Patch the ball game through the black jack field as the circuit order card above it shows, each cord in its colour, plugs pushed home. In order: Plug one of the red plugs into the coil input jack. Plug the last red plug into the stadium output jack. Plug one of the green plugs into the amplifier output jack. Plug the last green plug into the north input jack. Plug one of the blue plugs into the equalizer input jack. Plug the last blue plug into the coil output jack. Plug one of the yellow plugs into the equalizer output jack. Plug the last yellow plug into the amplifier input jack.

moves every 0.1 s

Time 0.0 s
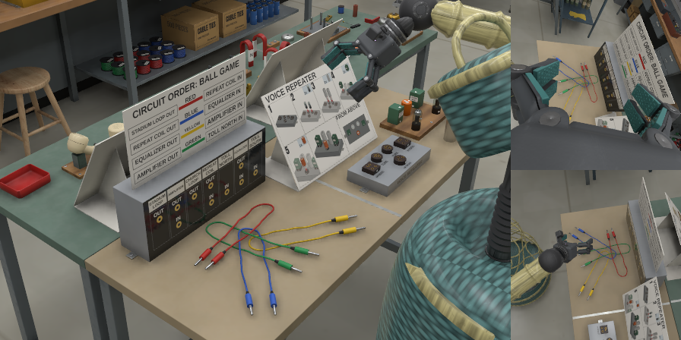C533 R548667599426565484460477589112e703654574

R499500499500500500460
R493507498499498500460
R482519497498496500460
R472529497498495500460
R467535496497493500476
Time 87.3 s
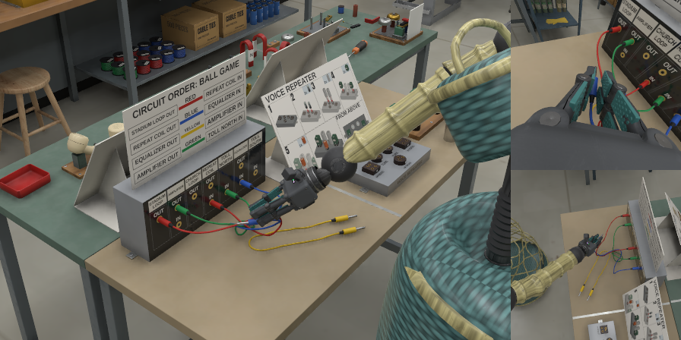C533 R503750584418556493492501600014e645644595

R490495518501519499500
R490495518501520499500
R490494517500520499500
R490494517501520499500
R490495517501520499500
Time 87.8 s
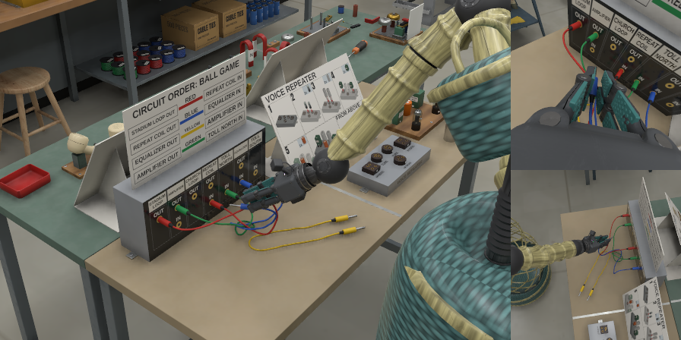C533 R498747593420557520524501597014e617618584

R490495517501520499500e452475476
R490495516500520499500e458482479
R490495516500520500500
R489497516500520500500
R487502517500519499500
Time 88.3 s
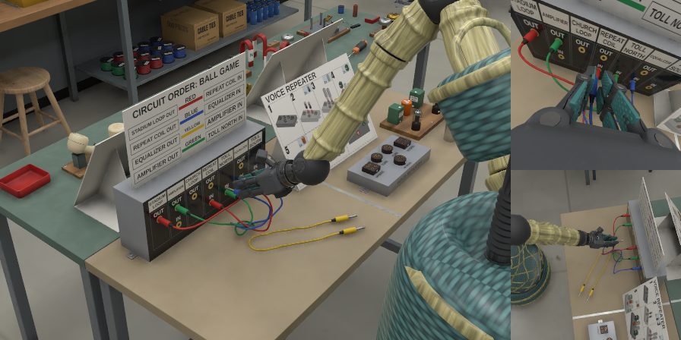C533 R493744604434557549560501580014e595608572

R485510516500516499500e463507492
R484520513501509499500e476522508
R487523510e484523512
R488514509e490515507
R490503506e495506502
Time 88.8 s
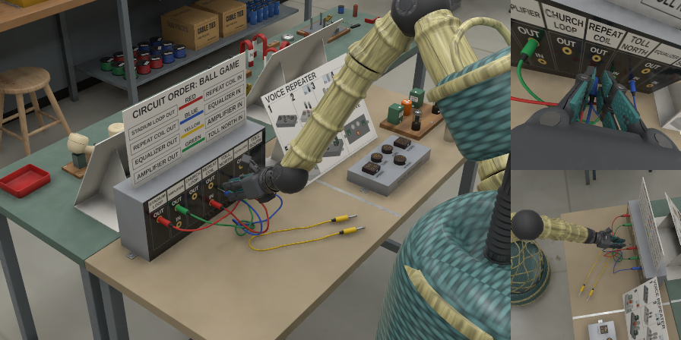C533 R486751611441557557569500572014e582615573

R493500503e496503500
R496500502
R498501501
hold
R500499499
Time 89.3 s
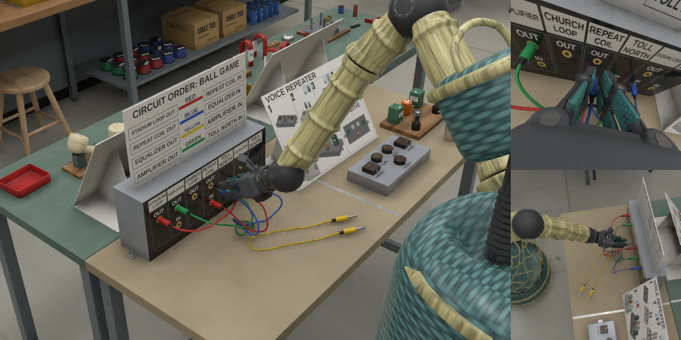C533 R484751612441557557569500572014e581615573

hold
R499500501
R496501504500500501500
R494500505
R495500505500499501500
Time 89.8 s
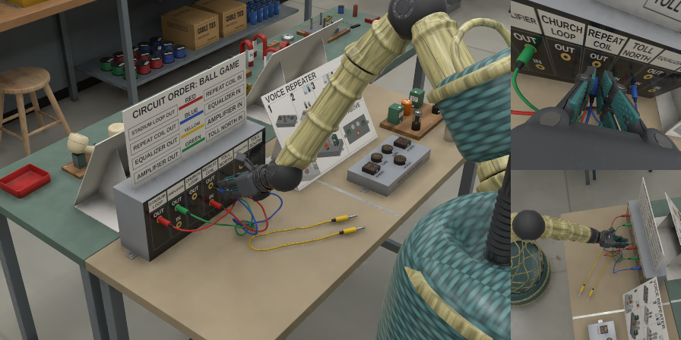C533 R482751613440557557569500573014e581616573

R495500504
R496500503
R496500503
R495499503
R496499502
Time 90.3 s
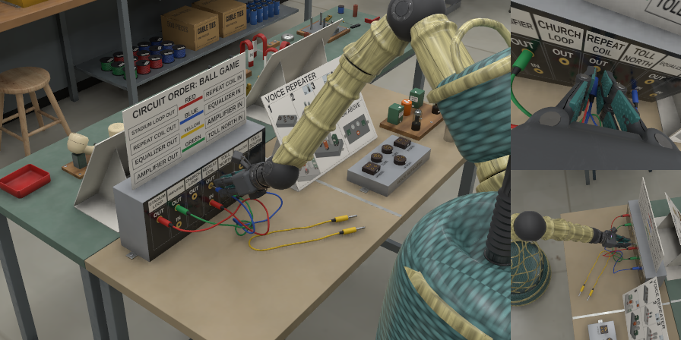C533 R480751615440556556568501573014e581618574

R498500501
hold
hold
R497500502502498502500
R493500505503496503500
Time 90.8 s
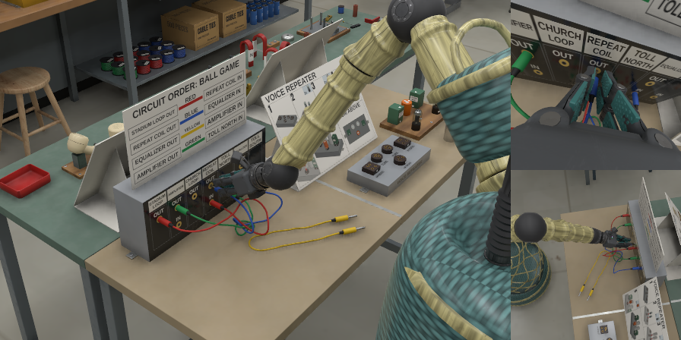C533 R479752616438555556567500574014e581619575

R491500508504495504500e507513512
R489499509504496504500e506513511
R489499509503498503500e502512508
R486500511e497509505
R488500509e496507503
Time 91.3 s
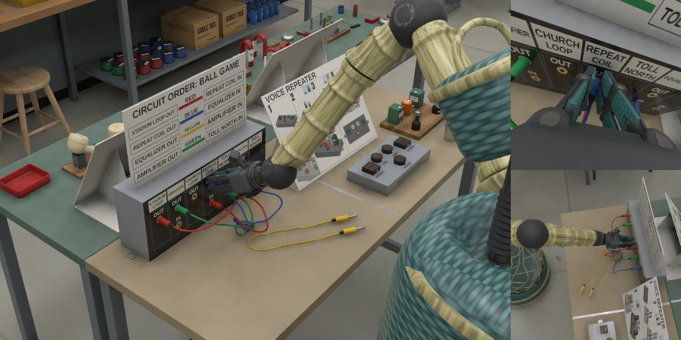C533 R476752619434551554564500577014e583624579

R492500506e496505501
hold
hold
hold
R497500502
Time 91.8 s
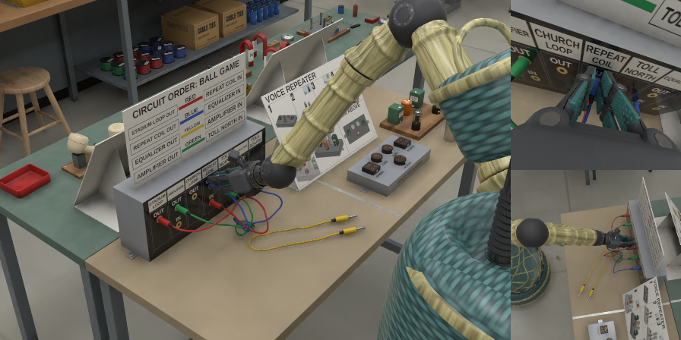C533 R476752619434552554564500577014e582623578

R500500499
R501500499
hold
hold
R500500498500500500536
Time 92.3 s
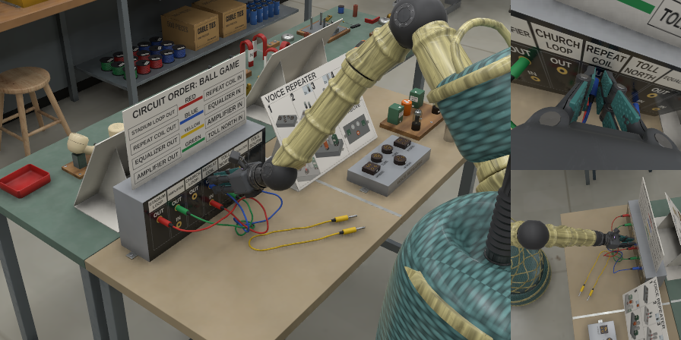C533 R476752619433550555564500577014e583624580

hold
R500499499
hold
hold
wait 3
R508486493
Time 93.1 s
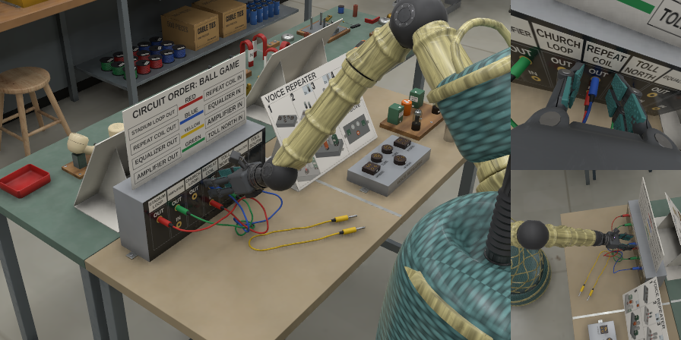C533 R476752618433550555564500577050e584624579

R518474487500501500500e516473489
R526472487500506500500e509468482
R528480491500512500500
R526492498500517499500
R524500502499519499500
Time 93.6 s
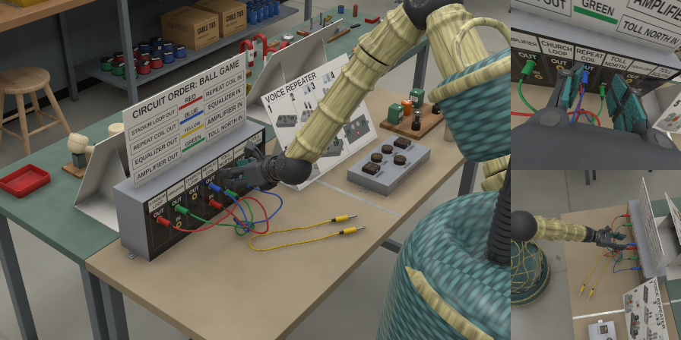C533 R489741614442550564575500567050e587610571

R524502503499520499500e479489481
R525500503499520499500e478490480
R525500503500520499500
R524501503500520499500
R524502503499521499500
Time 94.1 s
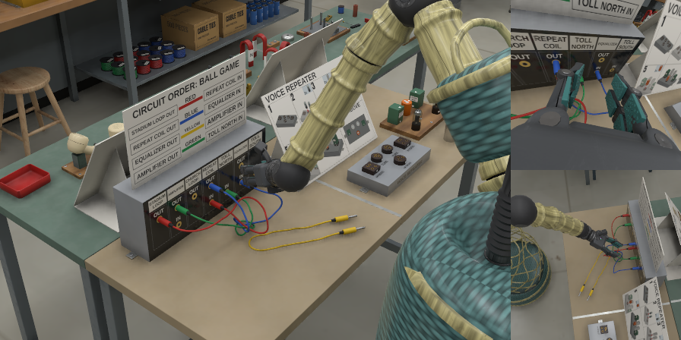C533 R502741615469551580593500536050e578606563

R524501503499521500500
R524500502499520500500e486498490
R524500502499520499500
R524500502500520499500
R525501502499520500500
